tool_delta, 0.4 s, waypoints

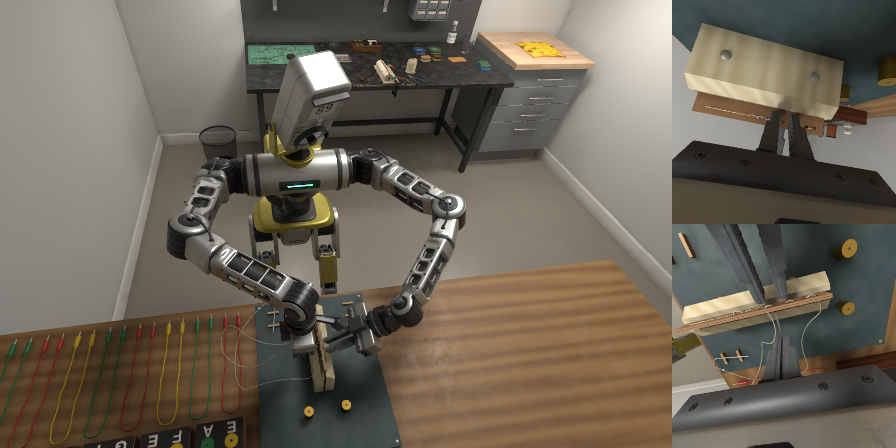R -28 847 396, 0 100 0, 19 0 -98, 1. L 43 852 410, -81 57 -15, 18 0 -98, 14. Base. Camera 1808, 5 72 69, 100 -7 0

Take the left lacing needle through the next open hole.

R506500500500500500499 L500500500 B500500500
